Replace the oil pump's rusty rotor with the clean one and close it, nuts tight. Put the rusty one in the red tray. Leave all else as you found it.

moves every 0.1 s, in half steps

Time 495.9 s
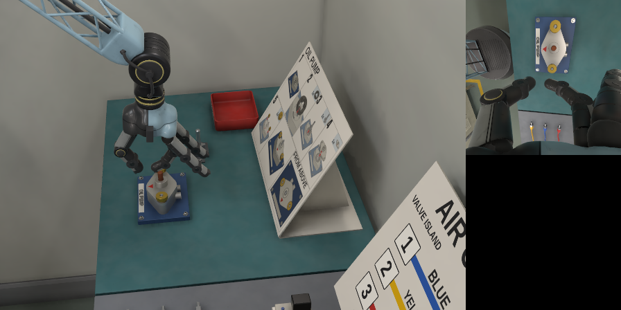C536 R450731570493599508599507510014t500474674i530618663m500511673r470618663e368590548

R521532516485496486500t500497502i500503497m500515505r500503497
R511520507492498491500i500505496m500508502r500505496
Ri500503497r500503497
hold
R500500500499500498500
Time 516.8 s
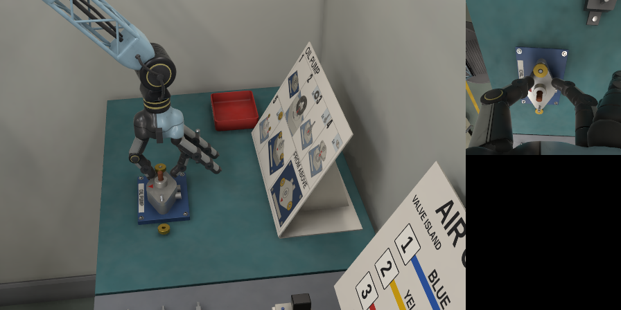C536 R450750593500600500599500511032t500471676i530625657m500526678r470625657e376598565

R477500539t500501500
R490506554t500499500
R480506561
R516500546m500492498
R569502522m500489497
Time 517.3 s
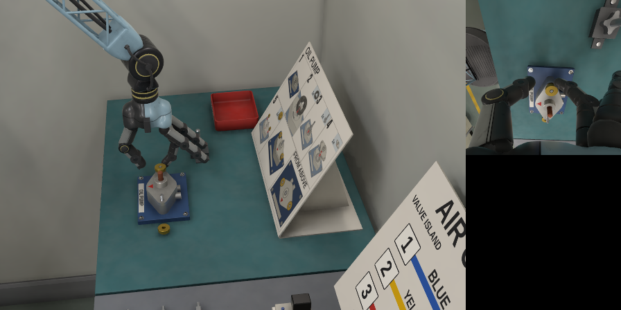C536 R447750605500600500599500511034t500472676i530625657m500529679r470625657e375599571

R565502488m500496499
R522500462m500500501
R509494441t500502500m500501501
R523498433
R487498450t500509499
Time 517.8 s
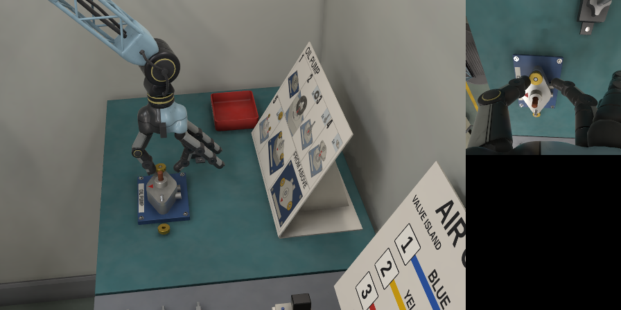C536 R455751596500600500599500511040t500463677i530625657m500526678r470625657e379601567

R434498478t500511498
R435496515t500505499
R477500539t500501500
R490506554t500499500
R480504561
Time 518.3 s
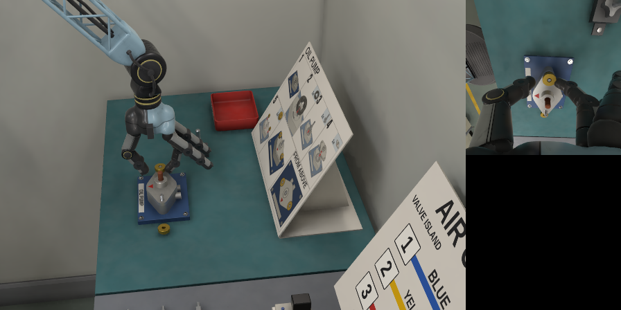C536 R447751599500600500599500511038t500472676i530625657m500533680r470625657e374598568

R517500545m500492498
R568502521m500489497
R565502488m500496499
R522500462m500500501
R512494442m500501501
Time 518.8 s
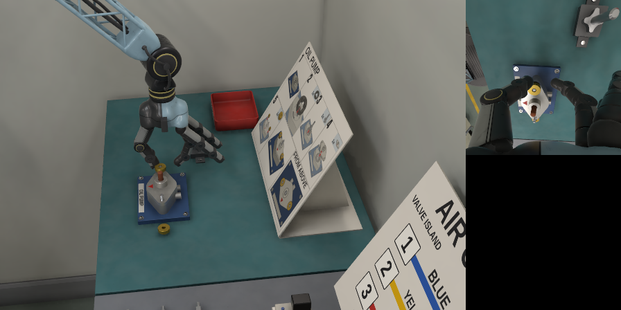C536 R454751604499600500599501511035t500467677i530625657m500525678r470625657e379602570

R532498435t500505499m500501500
R535498456t500509498
R517498485t500513497
Rt500510497
R498500501t500507498
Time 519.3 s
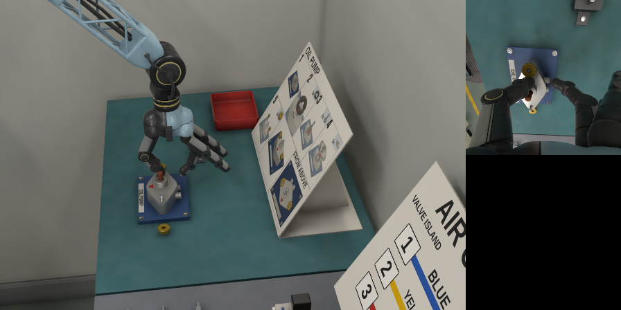C536 R458750594500600500599500511031t500472676i530625657m500526678r470625657e380602566

R493500500
R453500495
R418498495t500501500
R434498513t500498501
R478500538t500496501
